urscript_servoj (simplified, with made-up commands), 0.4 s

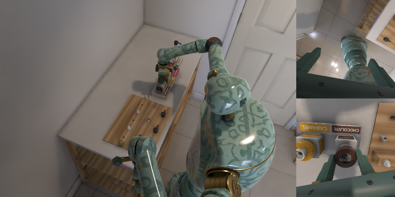R joints 37 94 -53 99 113 -80 -154, 345 -554 137, 0 1 -100, -3 100 1, 46. L joints 142 53 -108 123 159 -112 103, 350 218 408, 0 0 -100, 0 -100 0, 110. Torso joints 348. Base. Camera 300 562 1292, 7 -63 -77, -99 -15 3
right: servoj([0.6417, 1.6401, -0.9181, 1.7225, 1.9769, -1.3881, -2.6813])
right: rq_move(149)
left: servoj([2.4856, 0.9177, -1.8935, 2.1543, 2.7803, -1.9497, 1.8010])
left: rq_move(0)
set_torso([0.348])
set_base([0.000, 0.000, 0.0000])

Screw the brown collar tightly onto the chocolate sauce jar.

right: servoj([0.6348, 1.6332, -0.9259, 1.7159, 1.9647, -1.3705, -2.6882])
right: rq_move(175)
set_base([0.000, 0.000, -0.0002])
